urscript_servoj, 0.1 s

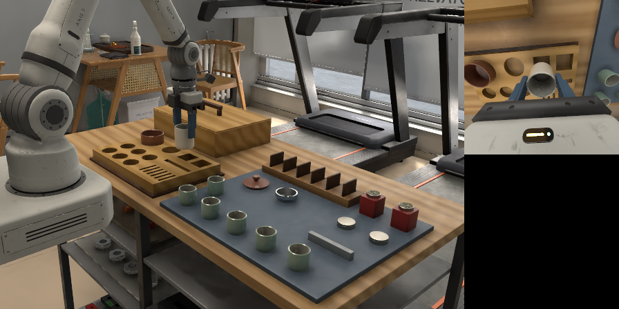R joints -10 25 120 0 35 12, 501 78 117, 0 0 -100, -3 -100 0, 56. Torso joints 505. Base. Camera -321 -987 554, 64 68 -35, 73 -68 2
servoj([-0.1771, 0.4381, 2.0884, -0.0064, 0.6184, 0.2088])
rq_move(126)
set_torso([0.505])
set_base([0.000, 0.000, 0.0000])

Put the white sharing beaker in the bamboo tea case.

servoj([-0.2774, 0.4827, 2.0352, 0.0037, 0.6249, 0.3007])
rq_move(140)
set_base([0.000, 0.000, -0.0001])
